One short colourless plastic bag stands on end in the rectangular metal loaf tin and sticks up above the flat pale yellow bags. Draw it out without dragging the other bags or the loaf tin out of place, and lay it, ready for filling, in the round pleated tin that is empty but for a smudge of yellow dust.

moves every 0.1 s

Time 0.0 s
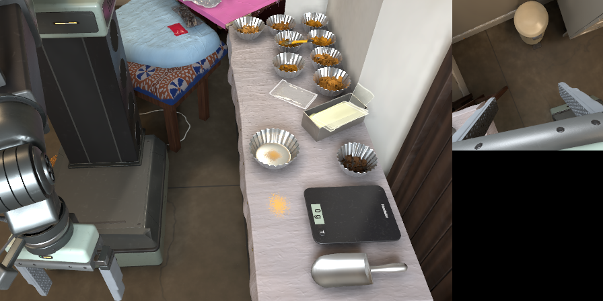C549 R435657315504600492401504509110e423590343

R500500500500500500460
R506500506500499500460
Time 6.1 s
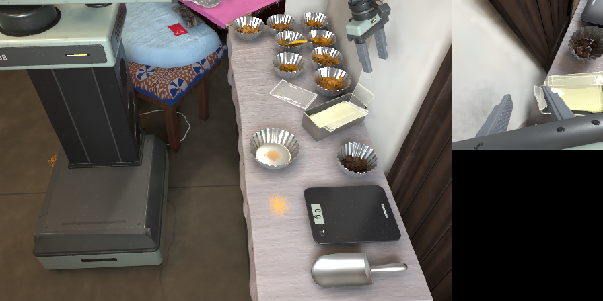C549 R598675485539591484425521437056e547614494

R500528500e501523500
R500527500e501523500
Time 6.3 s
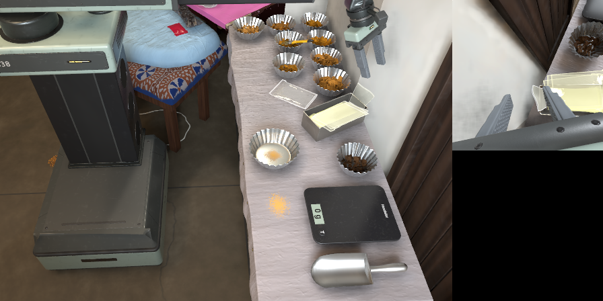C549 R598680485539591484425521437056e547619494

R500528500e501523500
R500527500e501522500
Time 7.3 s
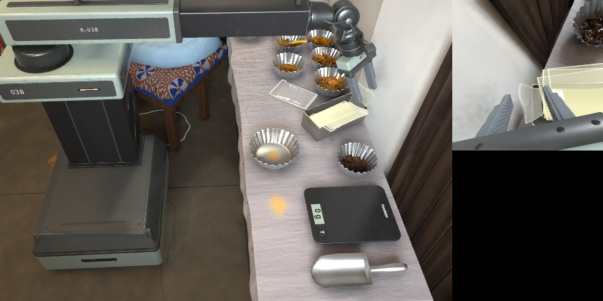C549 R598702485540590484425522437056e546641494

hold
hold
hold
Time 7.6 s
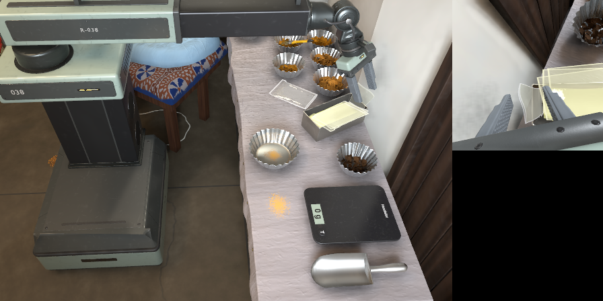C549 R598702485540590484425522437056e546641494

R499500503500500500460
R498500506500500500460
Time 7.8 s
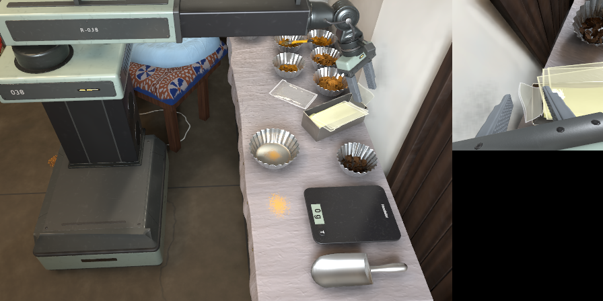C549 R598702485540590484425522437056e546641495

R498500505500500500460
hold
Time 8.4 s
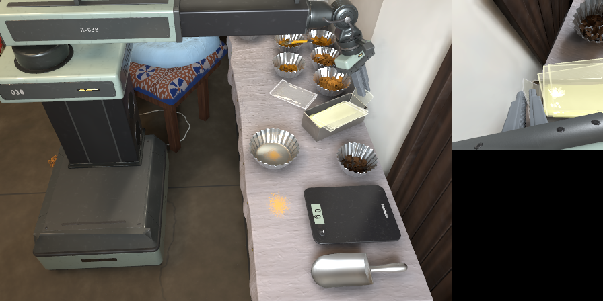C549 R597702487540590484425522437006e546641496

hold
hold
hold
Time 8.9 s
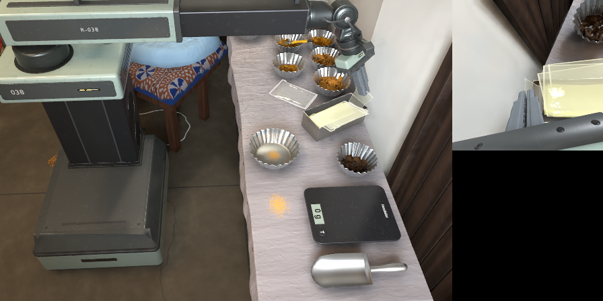C549 R597702487540590484425522437002e546641496

hold
hold
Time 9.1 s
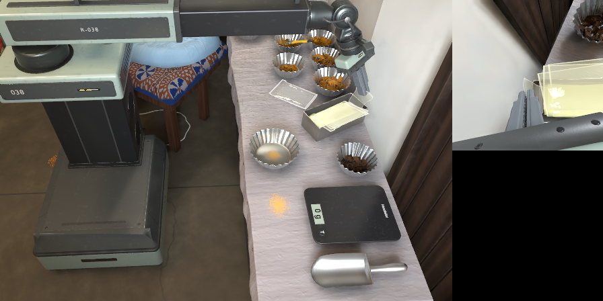C549 R597702487540590484425522437002e546641496

hold
R500499500500500500506
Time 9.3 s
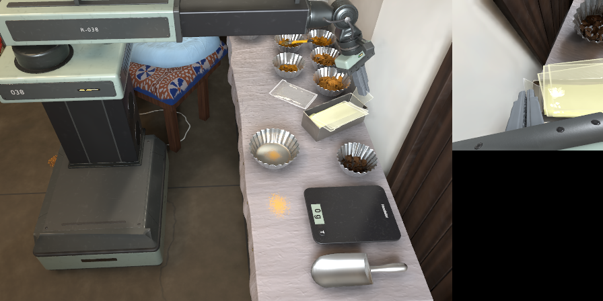C549 R597702487540590484425522437002e546641496

hold
hold
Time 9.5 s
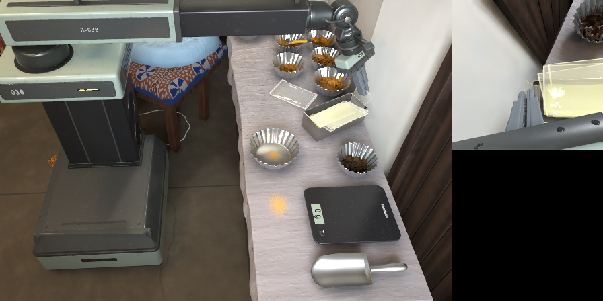C549 R597702487540590484425522437002e546641496

hold
hold
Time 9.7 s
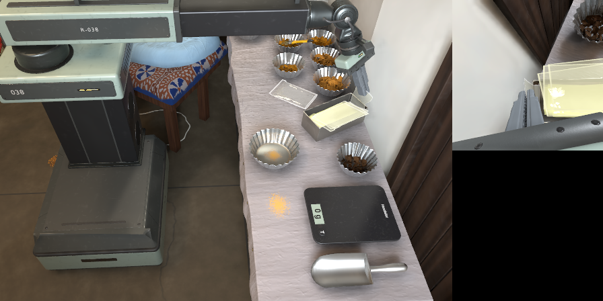C549 R597702487540590484425522437002e546641496

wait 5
R500497500
R500492500e500492499
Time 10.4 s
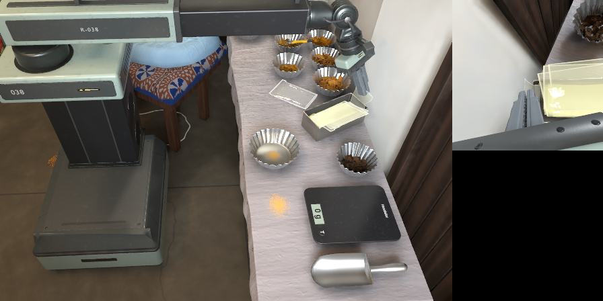C549 R597702487540590484425522437002e546641496

R500484500e500484499
R500476500e498479500
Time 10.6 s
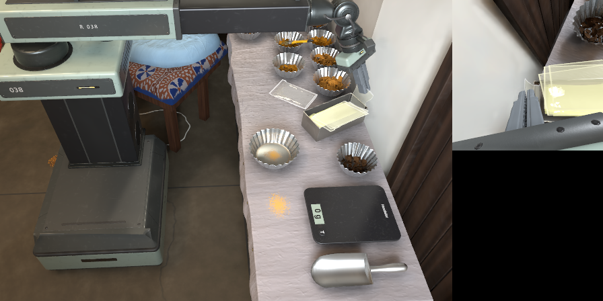C549 R597699487540590484425522437002e546638496

R500470499e496477501
R500470500e496477501
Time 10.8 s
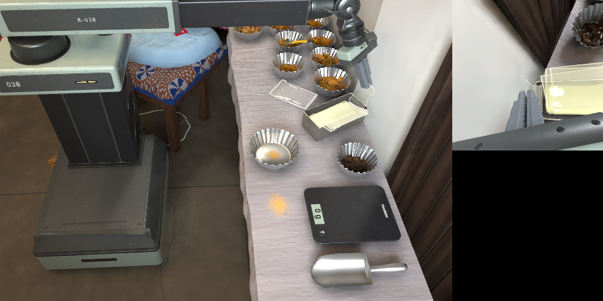C549 R597693486541590483426523437002e545633496

R500471500e497477500
R500473500e499477500
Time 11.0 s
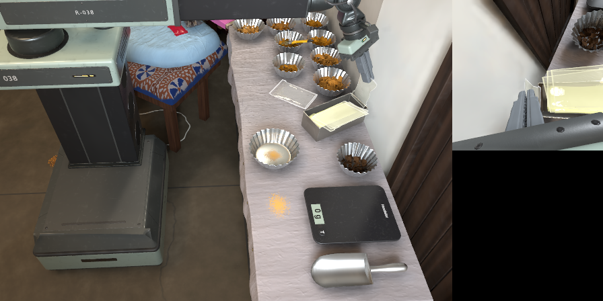C549 R597688487542589483426523437003e545628496

R500473500e500477499
R500477500e502477498
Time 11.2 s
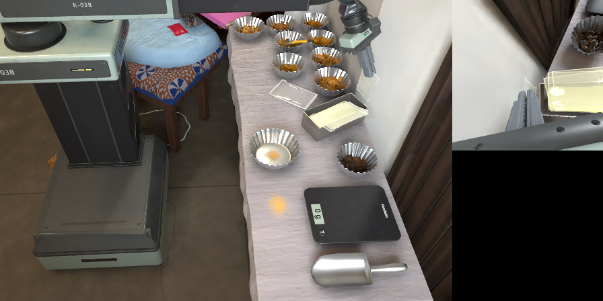C549 R597683487542589483426523437003e545623496

R500485500e503483498
hold
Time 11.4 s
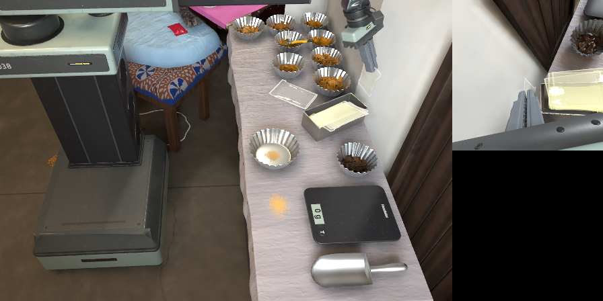C549 R597679487540590484425522437003e546619496

hold
hold
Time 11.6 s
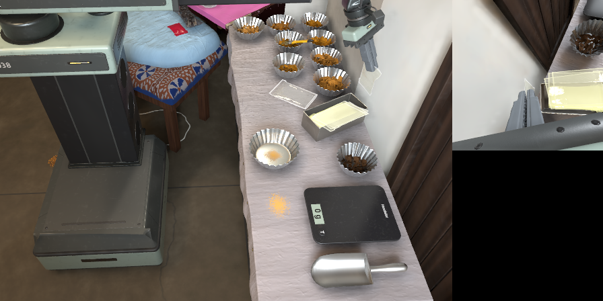C549 R597679487540590484425522437003e546619496

hold
hold
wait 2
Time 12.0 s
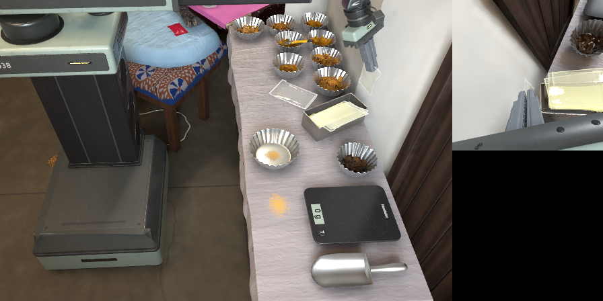C549 R597679487540590484425522437003e546619496

hold
hold
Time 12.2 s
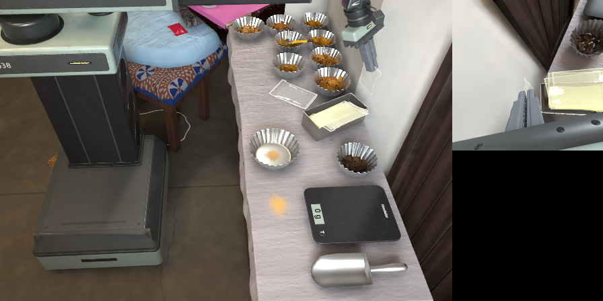C549 R597679487540590484425522437003e546619496

hold
hold
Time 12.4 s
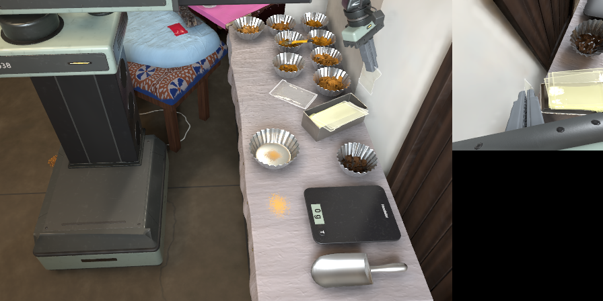C549 R597679487540590484425522437003e546619496

hold
hold
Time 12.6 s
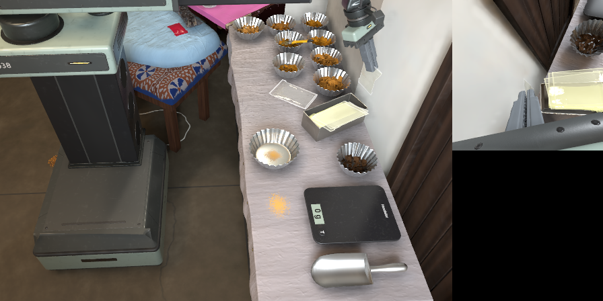C549 R597679487540590484425522437003e546619496

hold
hold
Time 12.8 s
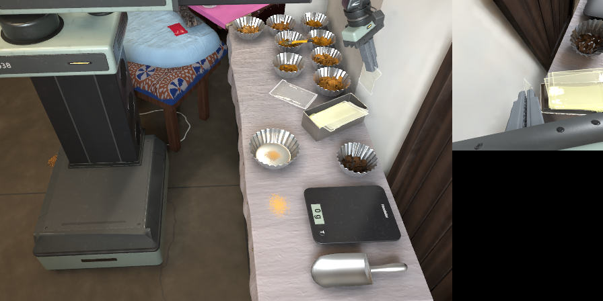C549 R597679487540590484425522437003e546619496

hold
hold
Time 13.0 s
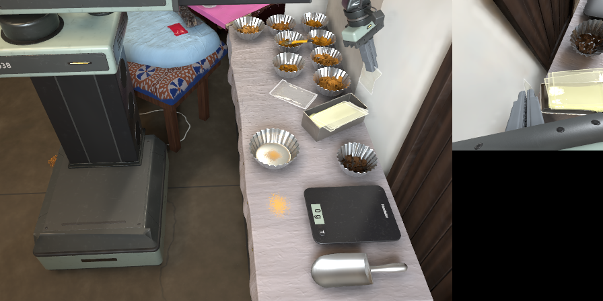C549 R597679487540590484425522437003e546619496

hold
hold
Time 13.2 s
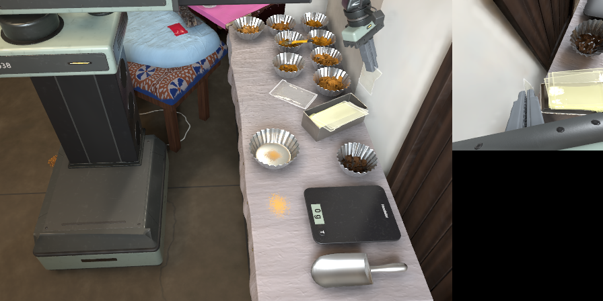C549 R597679487540590484425522437003e546619496

hold
hold
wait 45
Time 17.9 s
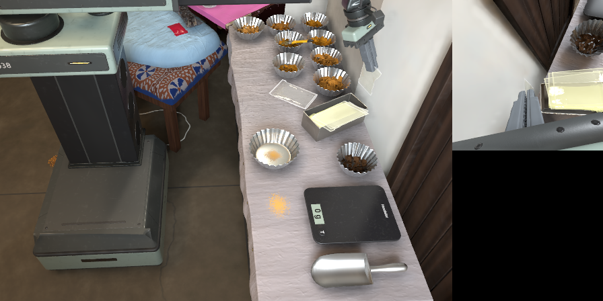C549 R597679487540590484425522437002e546619496

R498500499
R490499494502499499500
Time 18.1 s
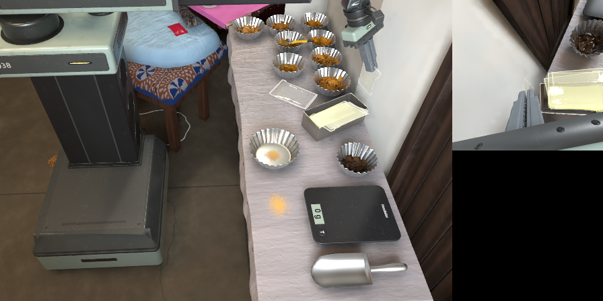C549 R597679486540590484425522437002e546619496

R480499487503498498500
R469499480505497498500
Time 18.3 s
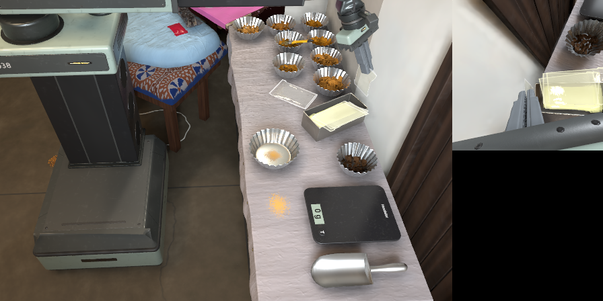C549 R592679483542590487427525437002e541619492

R461498476506496497500
R458497474507496496500
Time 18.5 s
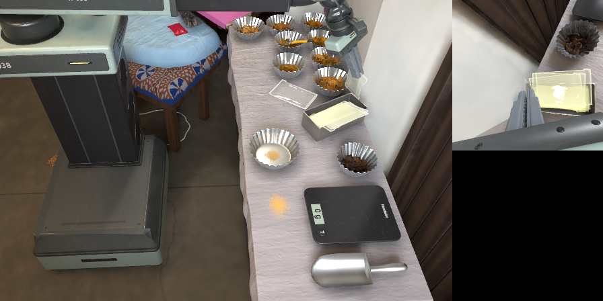C549 R583679478545589493430530436002e531619485

R457496473506496496500
R457496473506496496500
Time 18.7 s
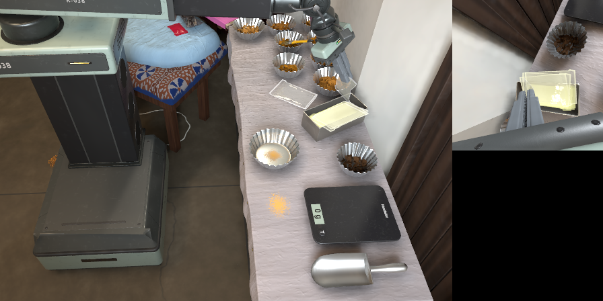C549 R574678472548588498433535435002e520619477

R457495473506496496500
R458494473505497496500
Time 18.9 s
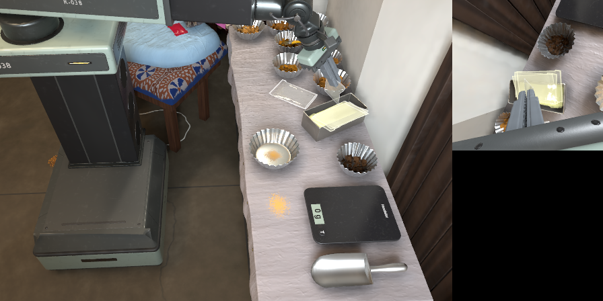C549 R565677467551586503436541435002e509619470

R457494472505497495500
R458492472504497495500
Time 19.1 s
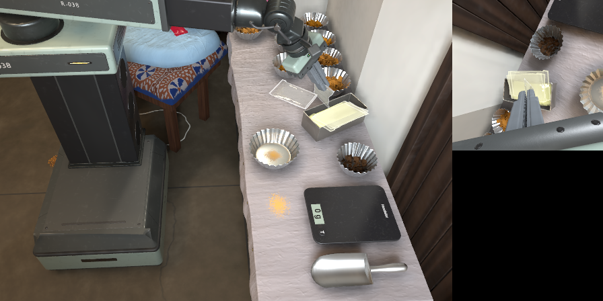C549 R556675461554584508439545435003e498619463

R458492473504497494500
R458491473504497494500
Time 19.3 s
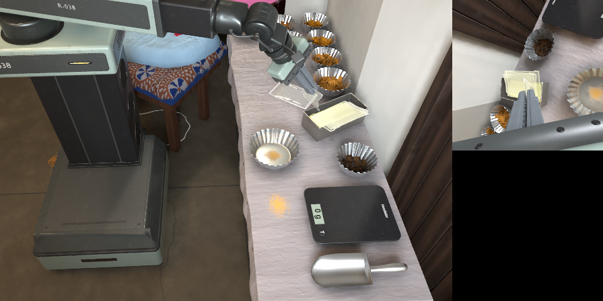C549 R547673456558581511442550435002e488619456

R458490473503497494500
R461490474502498494500
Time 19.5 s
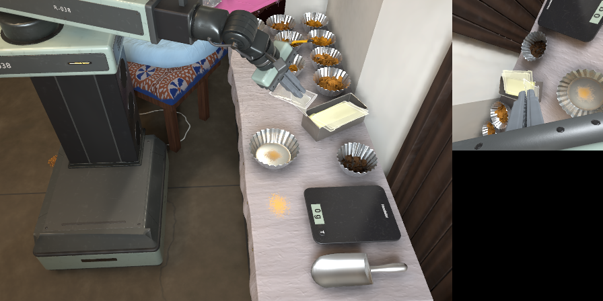C549 R538671450561578514446554435002e477619450

R465491477502498494500
R473492482502498496500
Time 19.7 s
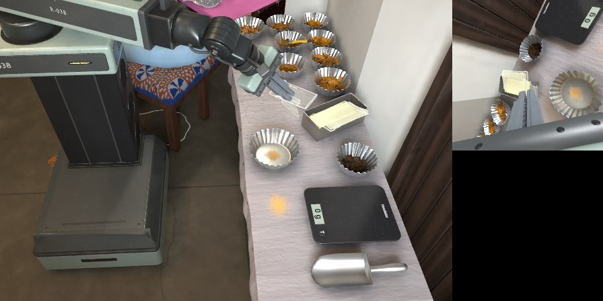C549 R533670447564575516449556435002e467619445

R482495488501499497500
R490497493
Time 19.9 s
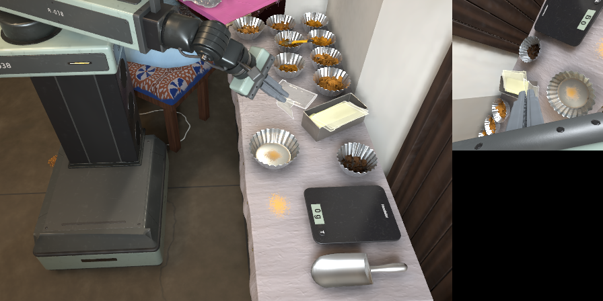C549 R528668444566573517451558435002e462619443

hold
R500500500500500500500
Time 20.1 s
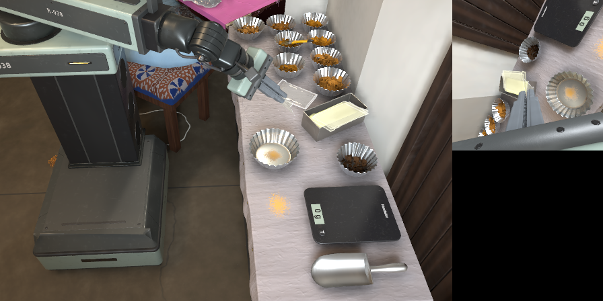C549 R527668443566573517451559435002e461619442

hold
hold
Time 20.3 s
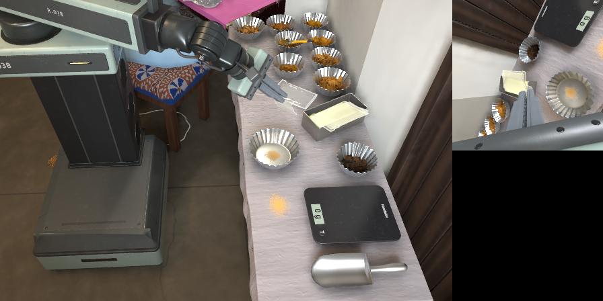C549 R528668443566573517451559435002e461619442

hold
hold
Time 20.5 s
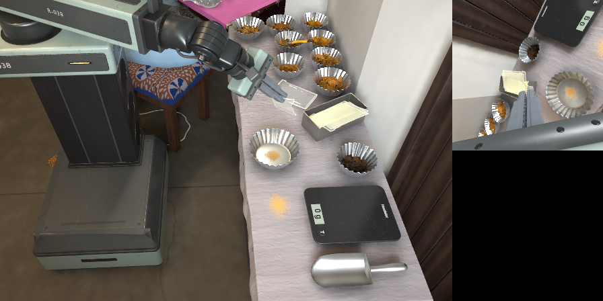C549 R528668443566573517451559435002e461619442

hold
hold
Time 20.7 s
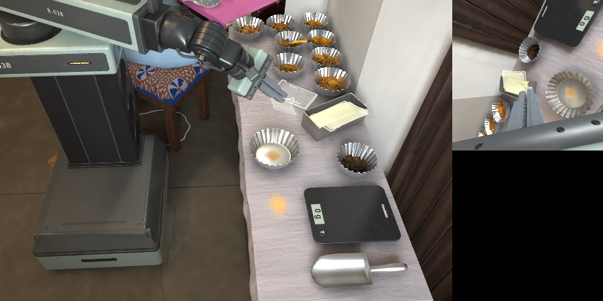C549 R528668443566573517451559435002e461619442

hold
hold
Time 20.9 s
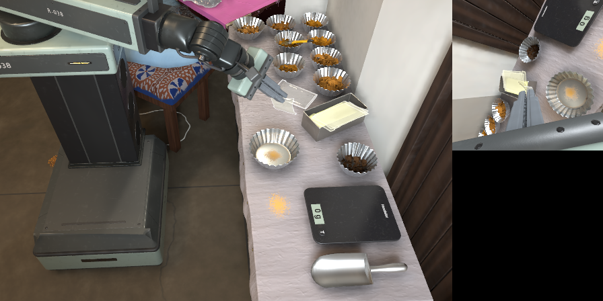C549 R528668443566573517451559435002e461619442

R500504500e500504499
R500510500e500510499
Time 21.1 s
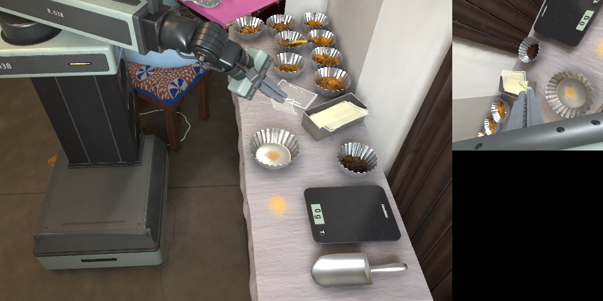C549 R528669443566573517451559435002e461619442

R500517500e500517499
R500523500e501521500
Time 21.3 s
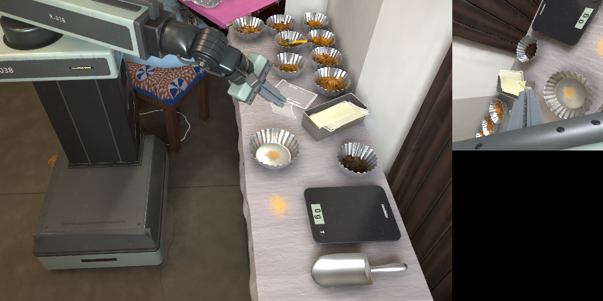C549 R528673443566573517451559435002e461623442

R500528500e503523500
R500529500e504523500
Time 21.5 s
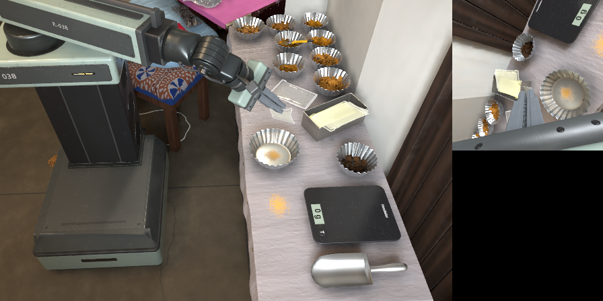C549 R528679443565574517451558435002e462628442

R500528500e503523500
R500526499e501523499
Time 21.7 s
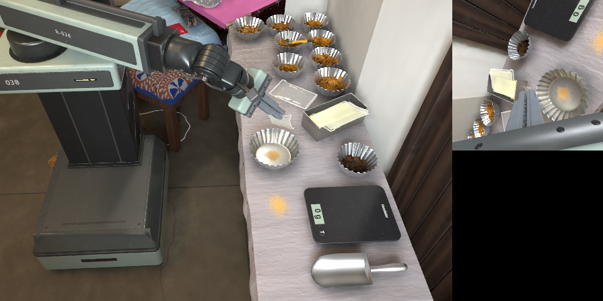C549 R528683443565575517450558435002e462633443

R500526499e501522499
R500527500e501523500
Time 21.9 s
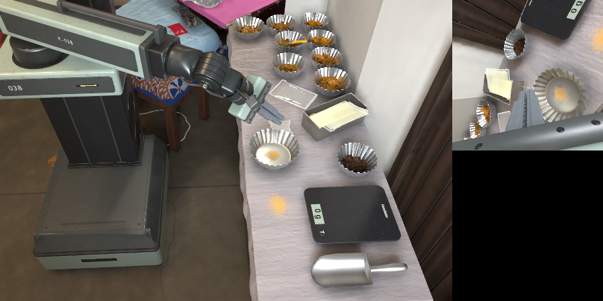C549 R528689443565575517450557435002e462638442

R500527500e501523500
R500525500e500523500
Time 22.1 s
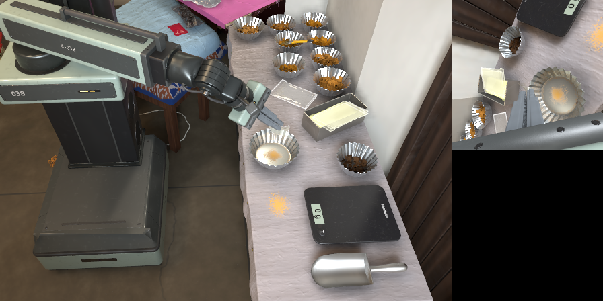C549 R528693443564575516450557435002e462643442

R500525500e500523500
R500526500e500523500
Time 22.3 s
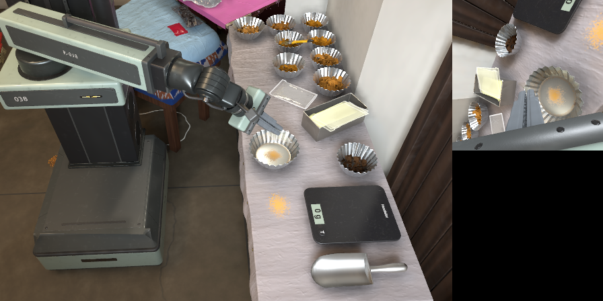C549 R528699443565574517450557435002e462648442

R500524500e499523500
R499519500e497523499
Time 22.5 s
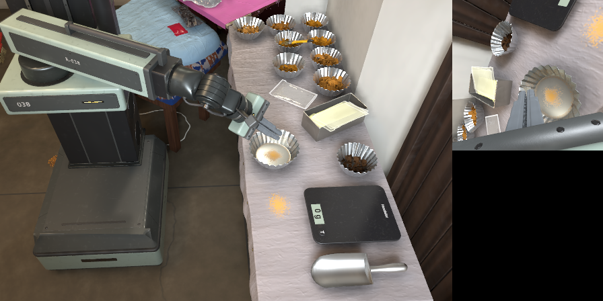C549 R528704443565574517451558435002e462653442

R499512500e497515499
hold
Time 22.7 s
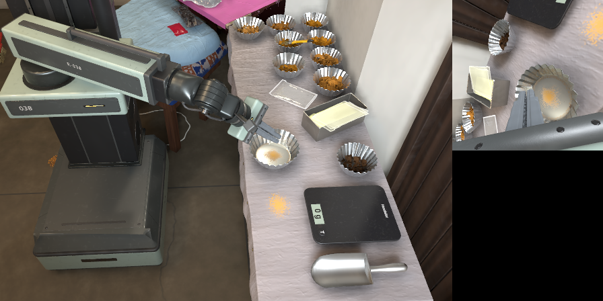C549 R527706443566573517451559435002e461656442

hold
hold
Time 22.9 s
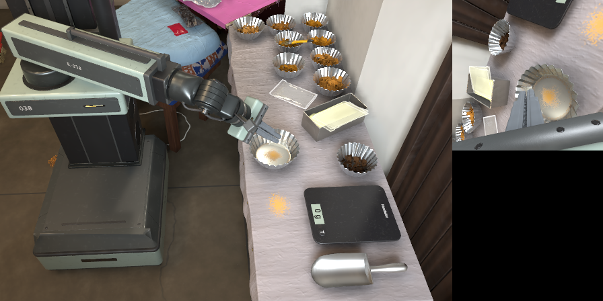C549 R527706443566573517451559435002e461657442

hold
hold
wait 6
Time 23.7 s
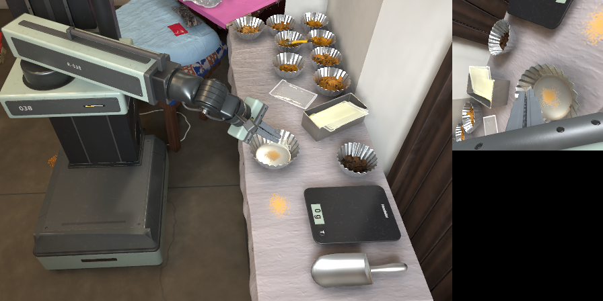C549 R527706443566573517451559435002e461656442

hold
hold
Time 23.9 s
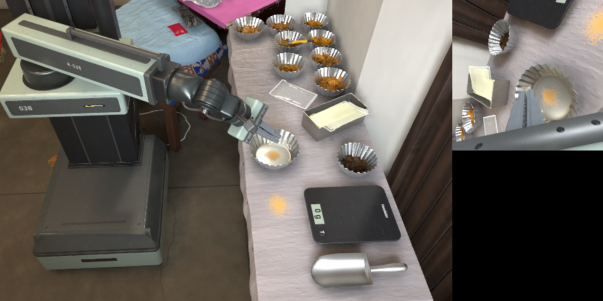C549 R527706443566573517451559435002e461656442

hold
hold
